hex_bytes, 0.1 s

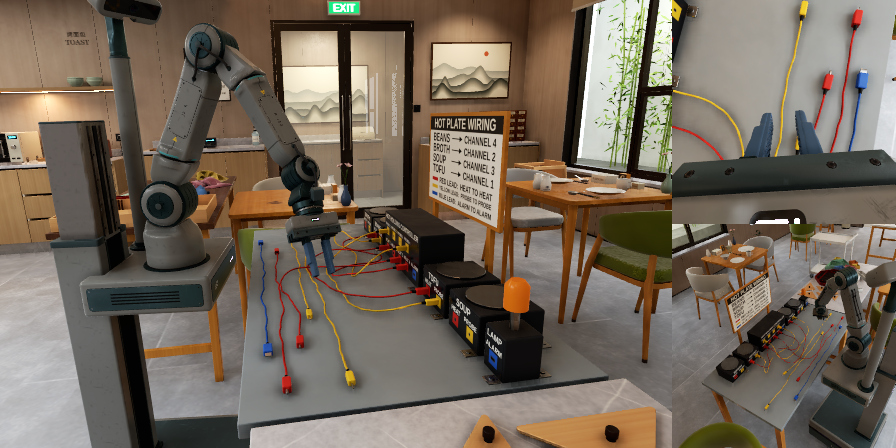R -38 321 877, 21 87 -45, -90 0 -43, 26. Base. Camera 441, -1 24 97, 100 3 0

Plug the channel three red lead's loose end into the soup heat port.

86C8B48AE79C80D8C3C3C800800800
